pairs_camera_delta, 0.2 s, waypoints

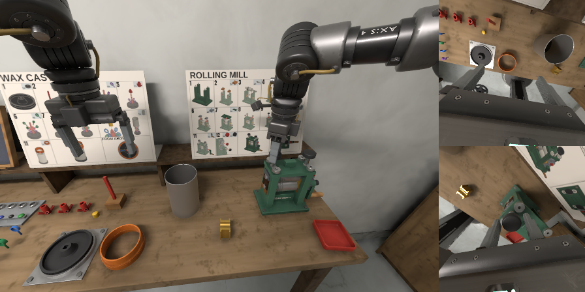R 170 24 498, 0 85 52, 49 -45 74, 48. L -268 8 382, 0 86 52, 100 -5 8, 110. Base. Camera 498, 0 -85 -52

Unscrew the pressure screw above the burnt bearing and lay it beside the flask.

R: position x=+0 y=-1 z=+0 rotation rx=+0.0 ry=+17.5 rz=+10.6 grip=-22 | L: position x=+0 y=+0 z=+0 | base forward=+0 left=+0 turn_left=+0.0
